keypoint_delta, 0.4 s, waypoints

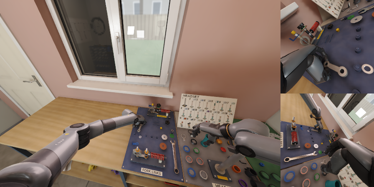R 331 499 275, 0 100 0, -53 -1 85, 39, tips 17 19 124, 26 74 125, 6 75 125, -15 74 121. L 5 730 524, 1 100 0, -84 1 -55, 7, tips 16 -30 107, 25 -63 109, 6 -44 67, -13 -41 59. Base. Camera 730, 0 58 81, 100 0 0

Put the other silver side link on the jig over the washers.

R500500500502500496497500504t500500500i500501500m500499500r500500500 L503455480506500506495500495t504481491i498519488m500500497r500499499 B500500500
